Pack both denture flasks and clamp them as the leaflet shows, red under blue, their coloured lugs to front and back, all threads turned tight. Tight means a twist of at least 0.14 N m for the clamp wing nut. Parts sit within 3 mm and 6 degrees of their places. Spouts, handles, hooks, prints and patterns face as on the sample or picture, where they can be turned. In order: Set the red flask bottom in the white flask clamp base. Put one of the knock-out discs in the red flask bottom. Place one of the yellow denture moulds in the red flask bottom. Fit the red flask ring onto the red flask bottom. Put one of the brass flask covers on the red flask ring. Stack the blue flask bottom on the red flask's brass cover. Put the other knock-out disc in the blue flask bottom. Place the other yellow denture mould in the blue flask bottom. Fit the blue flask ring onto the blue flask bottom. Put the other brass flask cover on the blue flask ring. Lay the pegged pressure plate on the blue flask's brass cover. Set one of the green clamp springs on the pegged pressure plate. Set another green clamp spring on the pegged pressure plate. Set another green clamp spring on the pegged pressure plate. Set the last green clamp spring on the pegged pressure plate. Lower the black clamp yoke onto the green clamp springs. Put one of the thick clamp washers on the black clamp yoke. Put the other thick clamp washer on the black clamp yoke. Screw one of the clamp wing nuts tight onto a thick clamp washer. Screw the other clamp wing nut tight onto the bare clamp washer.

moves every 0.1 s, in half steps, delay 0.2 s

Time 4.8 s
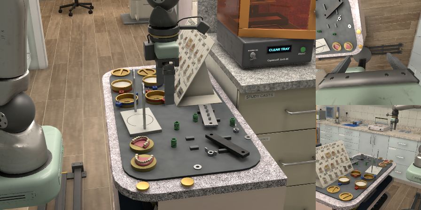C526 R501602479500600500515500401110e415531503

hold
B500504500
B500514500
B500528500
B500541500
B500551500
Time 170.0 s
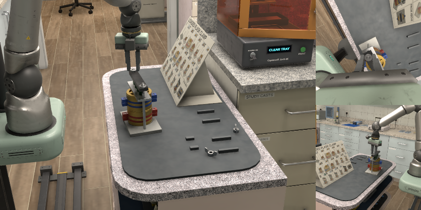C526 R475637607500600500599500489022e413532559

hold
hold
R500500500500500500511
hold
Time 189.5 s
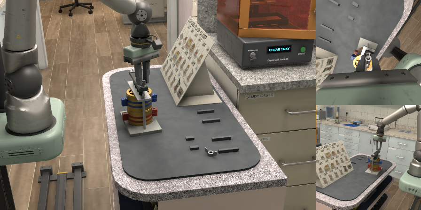C526 R484635573500600500413500451017e407532558

R500500498500606500500
R500500498500606500500
R500500498500604500500
R500500498500600500500
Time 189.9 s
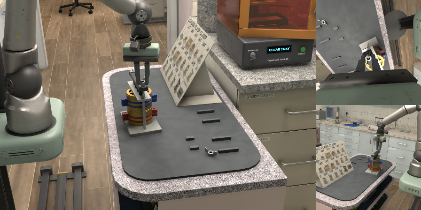C526 R484635573500600500404500529017e407531559

R500500498500576500500
R500500498500548500540
R500500498500524500500
hold
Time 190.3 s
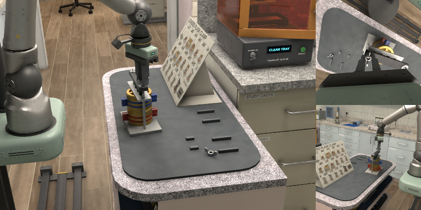C526 R484635573500600500442500581017e407531560

hold
hold
hold
hold
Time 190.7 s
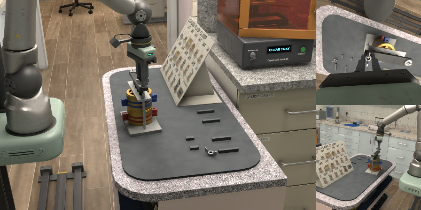C526 R484635573500600500447500585020e407531560

hold
hold
hold
R500500502500454500500
R500500500500408500500
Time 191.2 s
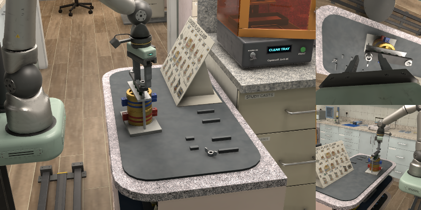C526 R484635573500600500447500585057e407531560

R500500500500392500500
R500500500500392500500e504500488
R500500500500390500500
R500500498500392500500
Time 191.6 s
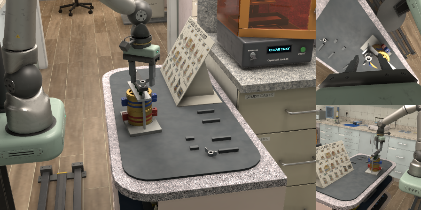C526 R484635573500600500403500525057e407531559

R500500502500392500500
R500500500500392500500
R500500500500392500500
R500500500500392500500
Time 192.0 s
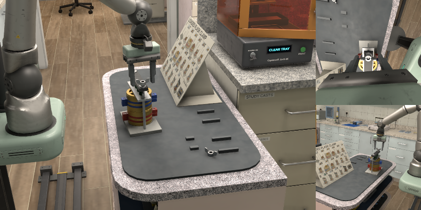C526 R484635573500600500416500445057e407531558

R500500500500392500500
R500500500500392500500e503502486
R500500500500392500500
R502500498500392500500
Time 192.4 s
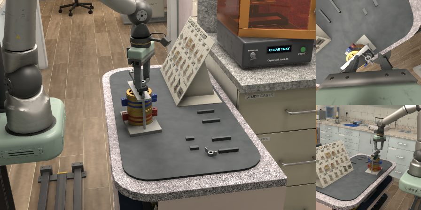C526 R484635573500600500484500401057e408531556

R500500502500392500500
R500500500500392500500
R500500500500392500500e501502482
R500500500500392500500
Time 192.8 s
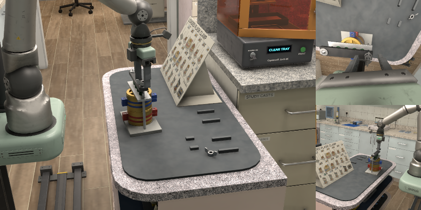C526 R484635573500600500562500422057e408532554

R500500498500392498500e503504474
R500500500500392498500
R500500500500392500500
R500502502500392500500e514514447
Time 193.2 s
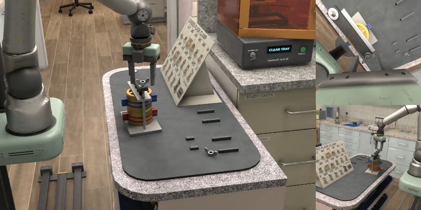C526 R484635573501600500600499493057e409533548

R500502500500392500500
R500500498500392500500
R500500500500392500500
R500500500500392500500
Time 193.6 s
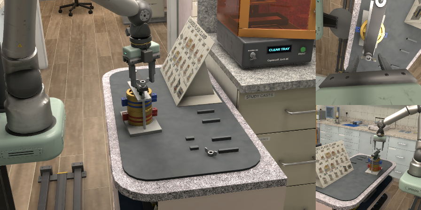C526 R484635573500600500572500569057e412537535

R500500500500392500500
R500500500500394500472
R500500500500394500500
R500500500500400500500
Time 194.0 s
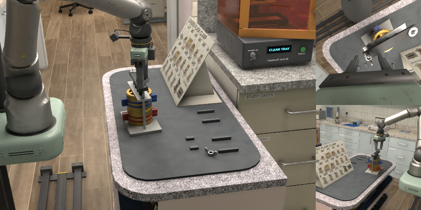C526 R484635573500600500497500600045e419546518

R500500500500438500500
R500500502500480500500
hold
R500502500500500500480
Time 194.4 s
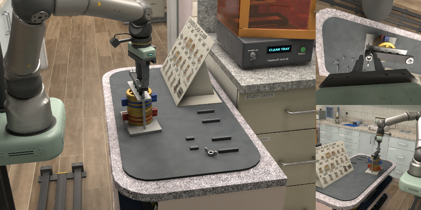C526 R484635573500600500451500587029e423553510

hold
hold
hold
hold
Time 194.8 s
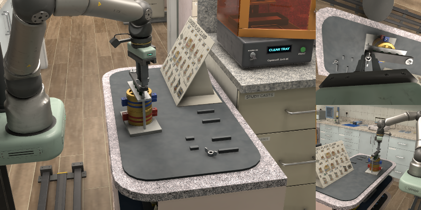C526 R484635573500600500451500587018e424553510

hold
R500500498500546500500
R500500498500590500500
R500500498500606500500
R500500498500608500500
R500500498500608500500e467452579
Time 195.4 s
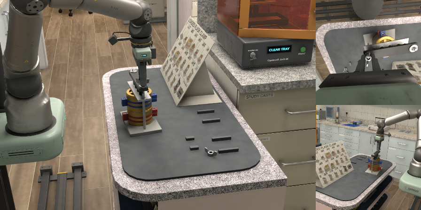C526 R484635573500600500502500600018e419546519

R500500498500606500500
R500500498500606500500
R500500498500608500500
R500500498498608500500
